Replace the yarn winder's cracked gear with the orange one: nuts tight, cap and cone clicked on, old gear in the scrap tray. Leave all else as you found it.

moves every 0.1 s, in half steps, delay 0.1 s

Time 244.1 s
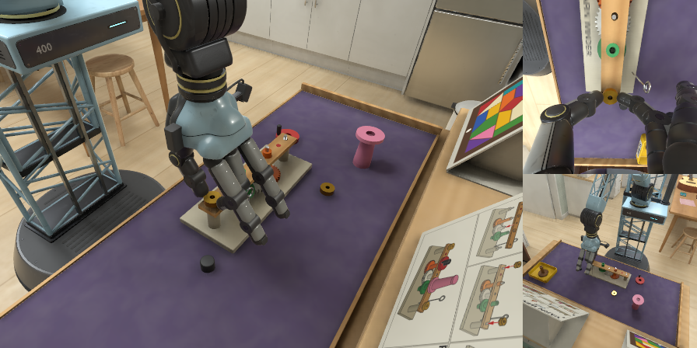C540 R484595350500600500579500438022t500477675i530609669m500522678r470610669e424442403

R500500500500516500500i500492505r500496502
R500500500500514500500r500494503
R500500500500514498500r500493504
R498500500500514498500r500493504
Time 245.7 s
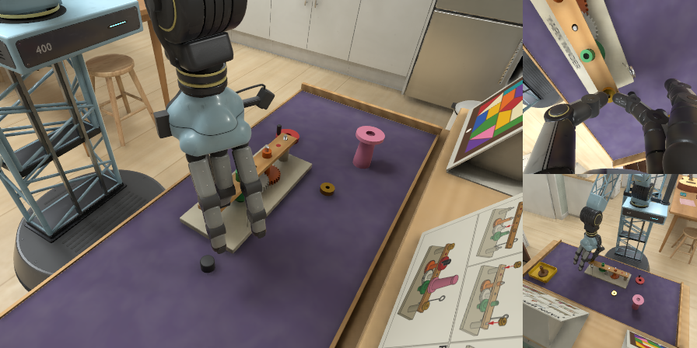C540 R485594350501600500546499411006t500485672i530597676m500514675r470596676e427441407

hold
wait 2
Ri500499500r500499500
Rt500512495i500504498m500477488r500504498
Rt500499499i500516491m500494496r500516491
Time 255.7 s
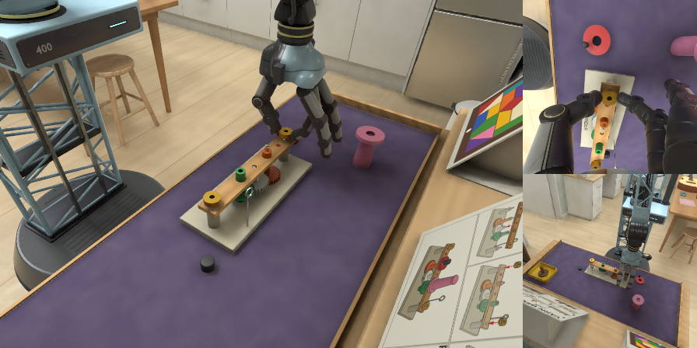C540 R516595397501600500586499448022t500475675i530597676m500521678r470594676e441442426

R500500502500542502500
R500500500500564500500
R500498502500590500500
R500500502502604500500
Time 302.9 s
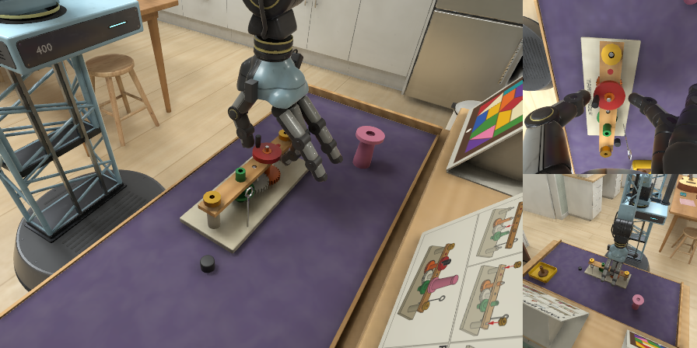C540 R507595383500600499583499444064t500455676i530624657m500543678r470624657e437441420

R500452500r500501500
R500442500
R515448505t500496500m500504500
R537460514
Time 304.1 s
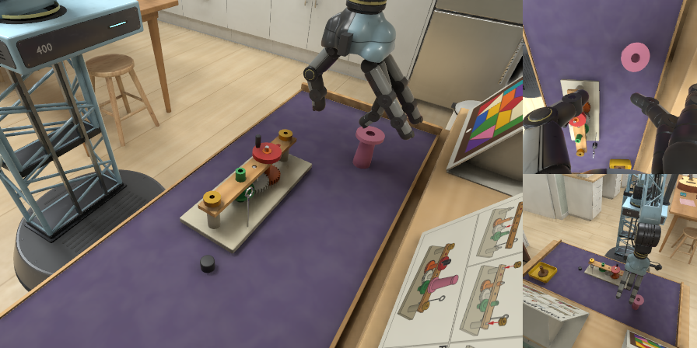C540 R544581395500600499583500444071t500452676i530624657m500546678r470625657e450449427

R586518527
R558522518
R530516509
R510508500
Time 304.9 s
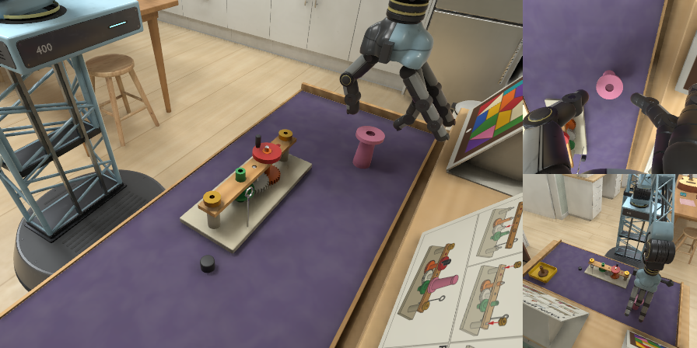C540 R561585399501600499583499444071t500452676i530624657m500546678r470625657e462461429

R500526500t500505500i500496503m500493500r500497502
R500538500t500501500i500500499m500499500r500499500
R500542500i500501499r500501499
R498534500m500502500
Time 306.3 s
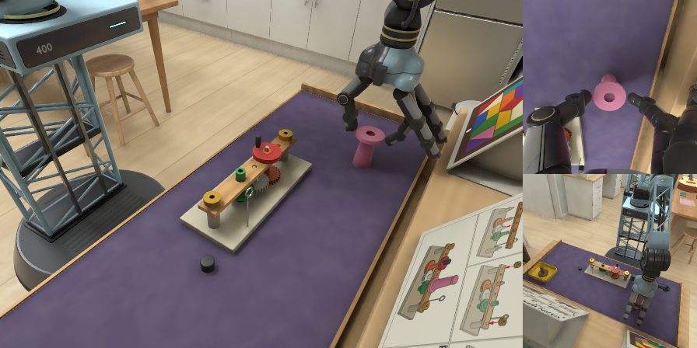C540 R561595399501600499583499444058t500458676i530624657m500539678r470625657e465466428

Rt500503500i500498502m500495500r500498502
Rt500506499i500493506m500491498r500493506
Ri500493506
Rt500507499i500492506m500491498r500493506
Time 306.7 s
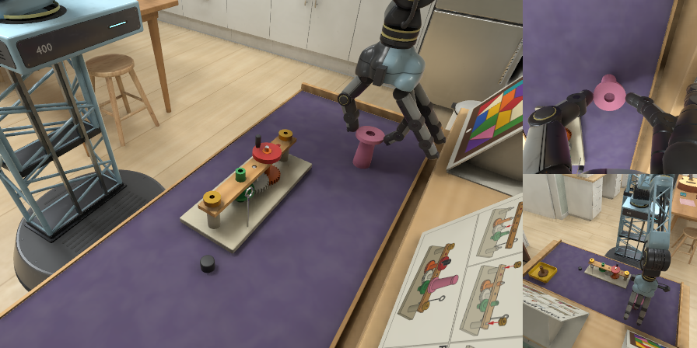C540 R561595399501600499583499444054t500460676i530621660m500537678r470621660e465466428

Ri500492506r500492506
Ri500492506r500492506
Ri500492505r500492506
R498498500i500492505r500492505
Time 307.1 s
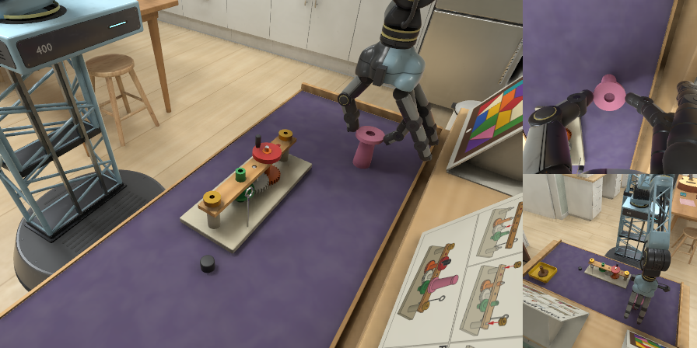C540 R561595399501600499583499444053t500460676i530610668m500537678r470611668e465466428

R498486498i500492505r500495503
R493474495i500492505
R473468486i500493504r500496502
R449470475
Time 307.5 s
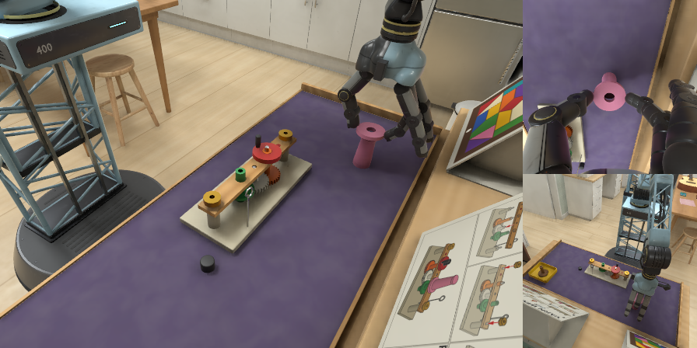C540 R560592399501600499583499444053t500460676i530602674m500537678r470606671e464464428

R428472462r500495503
R415476454i500498500r500496502
R408482453
R406486452i500498501
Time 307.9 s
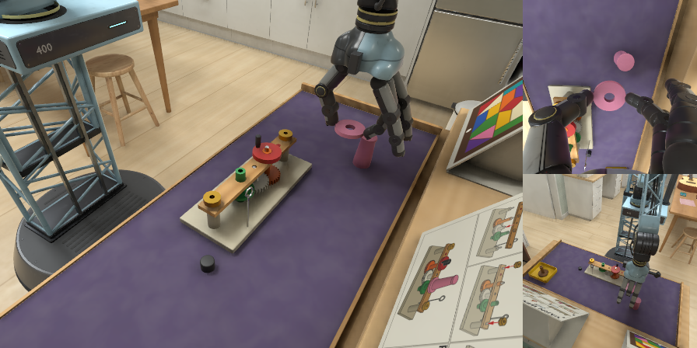C540 R542586390501600499583499444053t500460676i530597675m500537678r470600675e452452424

R406490452i500498501r500498501
R406494450
R406496452
R404498452
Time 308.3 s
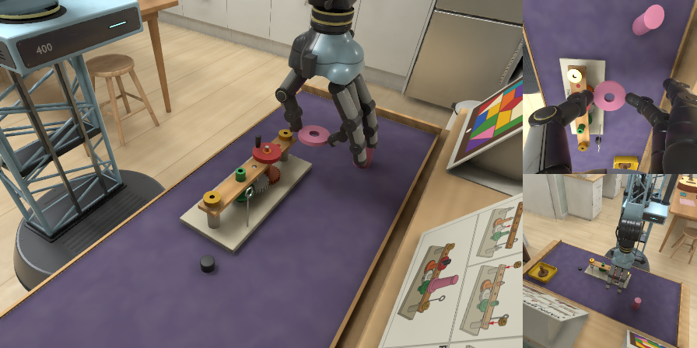C540 R525585381501600499583499444053t500460676i530595676m500537678r470598675e443445421

R406500452
R406504450
R410512453
R417516458e461488474
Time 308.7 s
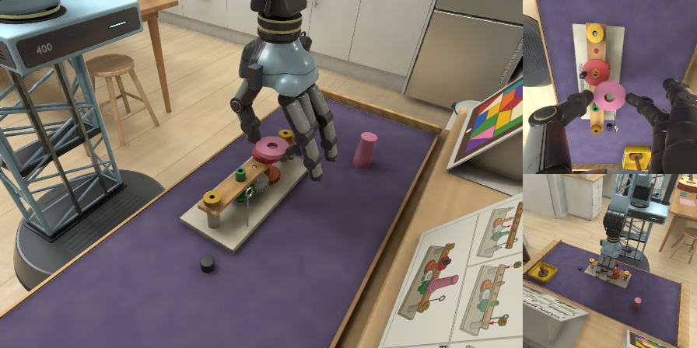C540 R504586370501600500583499444053t500460676i530595676m500537678r470598675e431439417

R442520470e476496478
R464522480e491502483
R484514493e501502492
Re502500498
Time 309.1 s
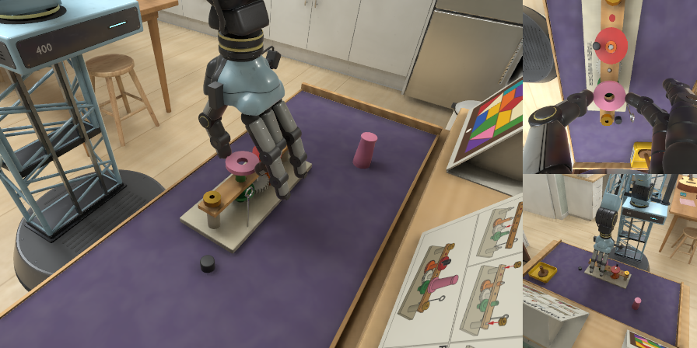C540 R495590366501600500583499444053t500460676i530595676m500537678r470598675e427438413

hold
hold
R500502500
R500506498
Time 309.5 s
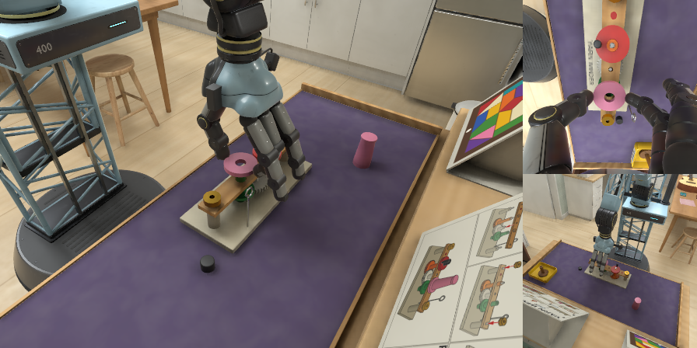C540 R495590366501600500583499444053t500460676i530595676m500537678r470598675e427438413

R500510500500500502500
R502512500
R502512500
R500510500
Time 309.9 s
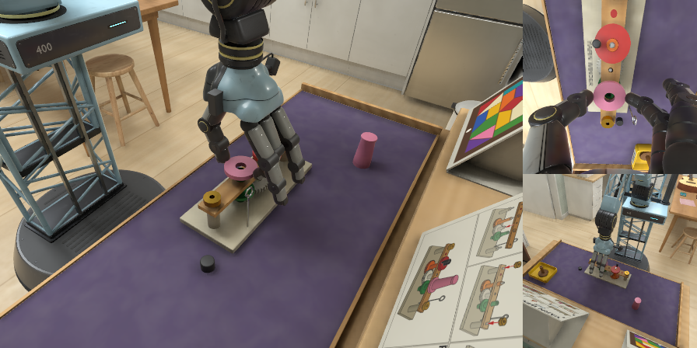C540 R495592366500600500583500444053t500460676i530595676m500537678r470598675e429440412

R500510500
R500512500
R500498500
hold
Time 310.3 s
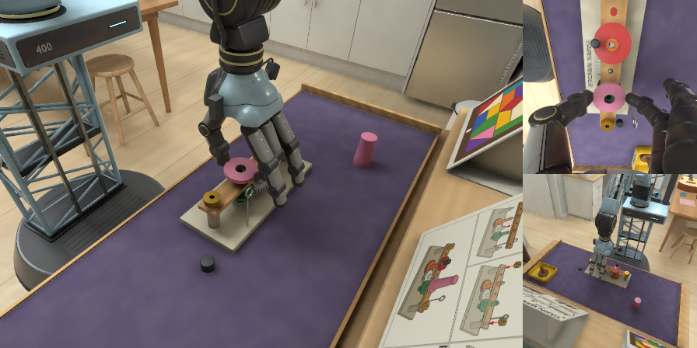C540 R495594366500600500583500444053t500460676i530595676m500537678r470598675e430440411

hold
hold
hold
hold
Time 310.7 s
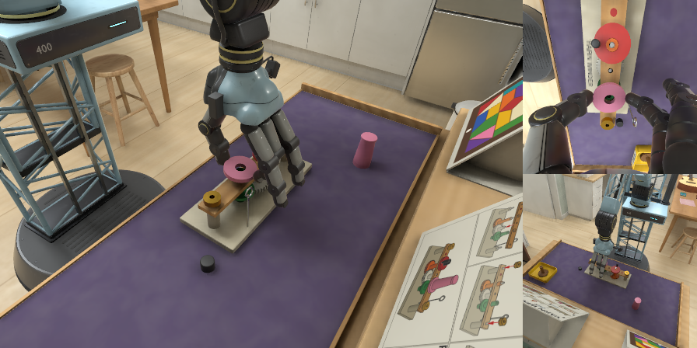C540 R495593366500600500583500444053t500460676i530595676m500537678r470598675e429440412

R500500500
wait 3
R500500502
hold
R498500500
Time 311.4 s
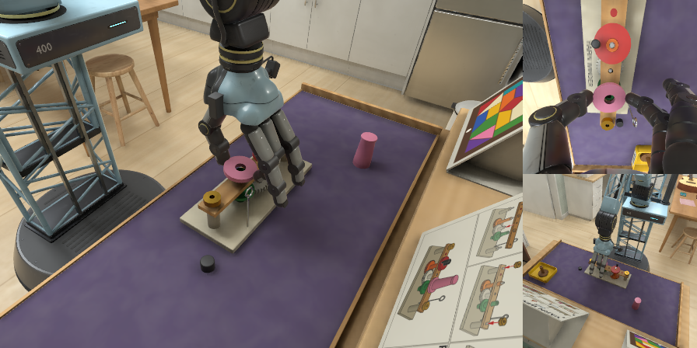C540 R495593366500600500583500444053t500460676i530595676m500537678r470598675e429440412

hold
R498498498
R500498498
R502500498
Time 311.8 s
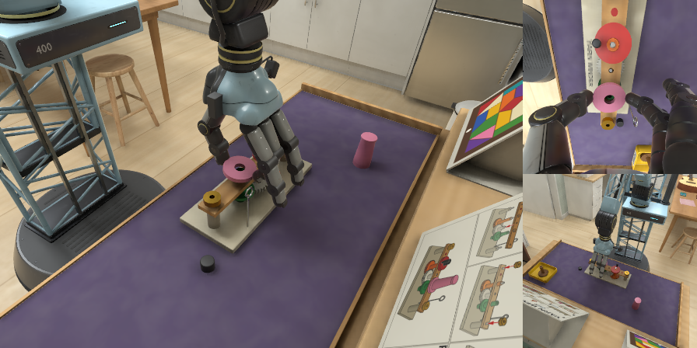C540 R495593366500600500583500444053t500460676i530595676m500537678r470598675e429440412

hold
hold
hold
R498498502
hold
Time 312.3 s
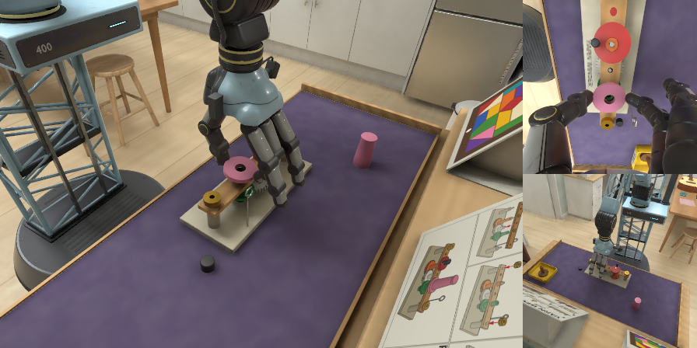C540 R495593365500600500583500444053t500460676i530595676m500537678r470598675e429440412

hold
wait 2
R500502500
R500504500
R500508500
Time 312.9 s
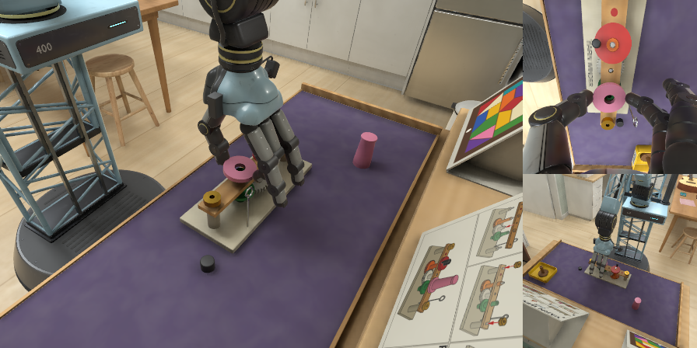C540 R495593366500600500583500444053t500460676i530595676m500537678r470598675e429440412

R500510500
R500512500
R500514500
R500514500
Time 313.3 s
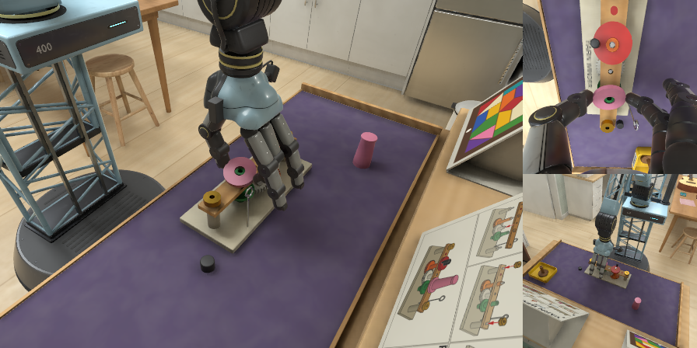C540 R495595366500600500583500444053t500461676i530595676m500536677r470598675e430441411

R500512500
R500508498
R500504498
hold
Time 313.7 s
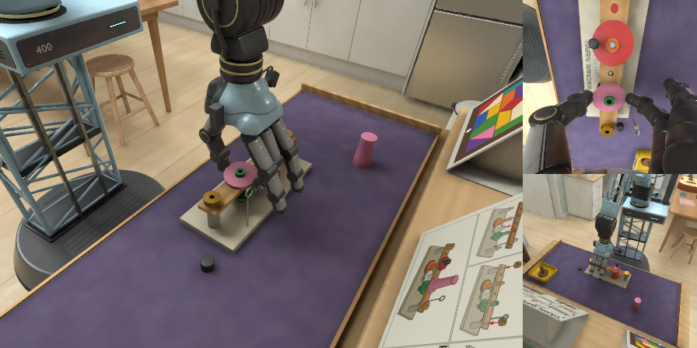C540 R495597366500600500583500444053t500460676i530595676m500536677r470598675e431442411

hold
Rt500504499m500495499r500499500
Rt500501500m500499500r500499500
Rt500499500m500501500r500501500
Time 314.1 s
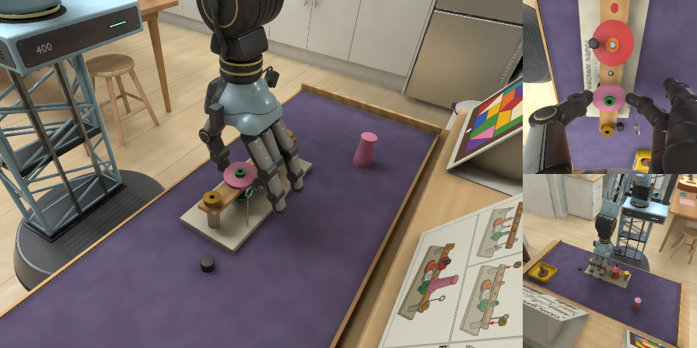C540 R495597366500600500583500444053t500460676i530595676m500537677r470597676e431442410

Rr500501500
Rt500499500m500501500
Rt500499500m500501500
Rt500496500m500504500
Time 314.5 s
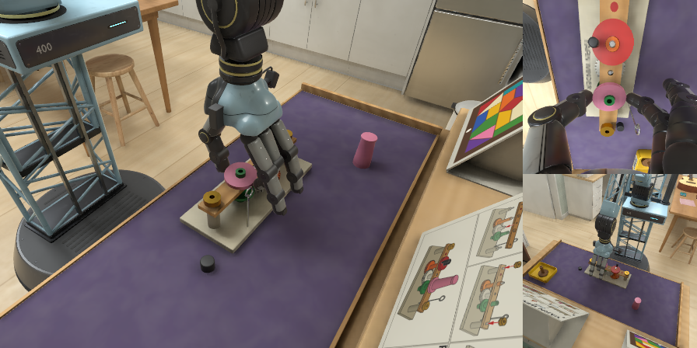C540 R495597365500600500583500444056t500459676i530595676m500538678r470598675e431442410

Rt500495500i500512494m500505500r500511494
Ri500519489m500505500r500518488
Ri500523486r500519487
Ri500516489r500515488
